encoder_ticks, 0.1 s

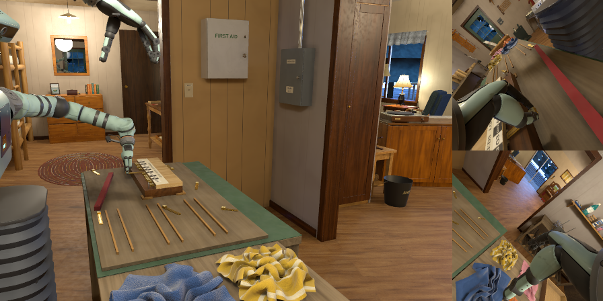R joints 28 133 3 92 155 -91 39, 379 -411 521, 0 0 -100, 100 0 0, 81, tips 13 -10 103, 18 89 104, 3 90 105. L joints 56 73 -68 73 153 -81 -67, 468 367 60, -6 0 -100, -4 100 0, 2, tips 13 -29 104, 13 -49 106, 6 -37 55. Torso joints 287. Base. Camera 258 -1178 506, 39 89 -23, 92 -40 1
2363,3556,2082,3100,3807,1015,2492,81,13,-10,103,18,89,104,3,90,105,2688,2875,1278,2874,3794,1123,1290,2,13,-29,104,13,-49,106,6,-37,55,287,0,0,2048

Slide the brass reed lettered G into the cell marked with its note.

2361,3556,2083,3099,3807,1016,2492,81,13,-10,103,18,89,104,3,90,105,2697,2856,1278,2841,3797,1106,1291,0,13,-36,102,14,-42,104,5,-37,55,287,0,0,2048
